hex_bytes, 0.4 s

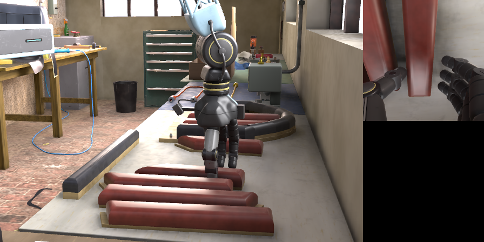R 82 349 1075, 2 100 3, 27 -4 96, 66, tips 0 -46 176, 30 44 178, 0 44 178, -30 44 178. Camera 394, 0 22 98, 100 0 0

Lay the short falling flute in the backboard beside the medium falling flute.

80B7F88C0800800800902800800800800800800800800800800800800
